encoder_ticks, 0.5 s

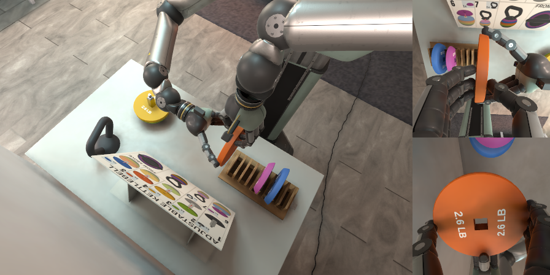R joints -1 48 -13 110 -47 34 -57, 449 -116 269, 20 98 -1, -98 20 0, 126, tips 0 -80 142, 23 75 146, 0 79 144, -23 76 146. L joints 122 -7 -109 91 -67 31 -92, 451 -109 340, 0 1 -100, -20 -98 -1, 16, tips 0 17 144, 23 -17 147, 0 -17 147, -23 -17 147. Torso joints 818. Base. Camera 761 -92 899, -42 -13 -90, -41 91 6
2035,2598,1905,3304,1519,2438,1397,126,0,-80,142,23,75,146,0,79,144,-23,76,146,3433,1969,809,3089,1290,2399,1002,16,0,17,144,23,-17,147,0,-17,147,-23,-17,147,818,0,0,2048

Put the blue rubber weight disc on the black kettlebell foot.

2025,2623,1903,3296,1514,2438,1383,126,0,-40,151,23,54,152,0,55,151,-23,53,151,3460,1985,824,3098,1273,2423,995,24,0,21,144,23,-22,147,0,-21,147,-23,-21,147,818,0,0,2048
